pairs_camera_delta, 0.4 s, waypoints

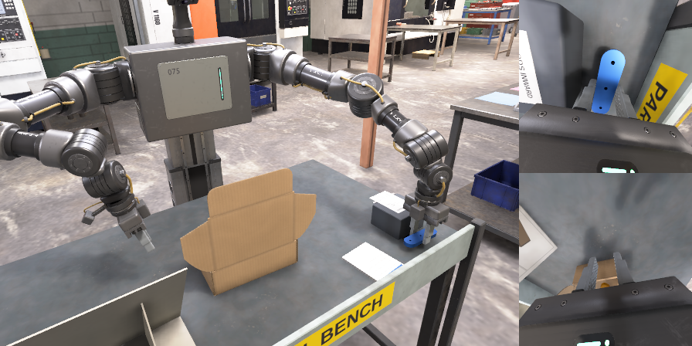R -289 180 894, 28 80 53, -45 -38 81, 30. L 469 183 1013, 5 89 45, 48 38 -79, 33. Base. Camera 680, -5 -89 -45

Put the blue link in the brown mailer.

R: position x=-5 y=-85 z=-43 | L: position x=-5 y=-88 z=-44 grip=-33 | base forward=+0 left=+0 turn_left=+0.0
